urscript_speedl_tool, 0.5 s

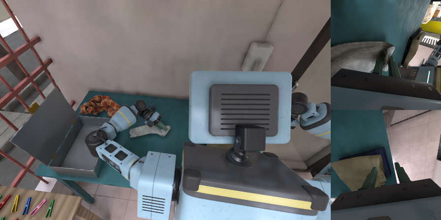R 538 666 463, 0 100 0, 99 0 -13, 49. L 9 820 587, 73 59 -34, 53 -81 -26, 15. Base. Camera 1569, 1 74 68, 100 -2 0

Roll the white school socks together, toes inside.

speedl(in_tool([0.000, 0.000, 0.000, 0.00, 0.00, 0.00]), a=5) # right
rq_move(141) # right
speedl(in_tool([0.001, -0.004, -0.007, 0.48, 0.00, 0.00]), a=5) # left
rq_move(195) # left
set_base([0.000, 0.000, 0.000])
